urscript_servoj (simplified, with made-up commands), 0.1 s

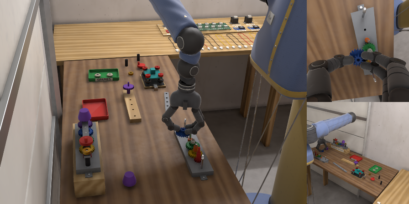R joints 100 3 -110 114 -69 0 35, 545 161 105, 2 0 -100, -96 27 -1, 16, tips 0 -21 158, 15 18 160, -15 18 160. Torso joints 794. Base. Camera 884 1310 915, -17 -85 -50, -98 18 2
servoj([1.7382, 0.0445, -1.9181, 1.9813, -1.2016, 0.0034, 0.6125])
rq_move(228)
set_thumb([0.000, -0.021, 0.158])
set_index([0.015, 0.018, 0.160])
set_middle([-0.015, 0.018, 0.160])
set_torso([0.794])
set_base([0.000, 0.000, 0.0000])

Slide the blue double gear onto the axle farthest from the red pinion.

servoj([1.7519, 0.0692, -1.9283, 2.0729, -1.1916, -0.0128, 0.4535])
rq_move(253)
set_thumb([0.000, -0.003, 0.148])
set_index([0.015, 0.003, 0.152])
set_middle([-0.015, 0.003, 0.152])
set_base([0.000, 0.000, -0.0001])
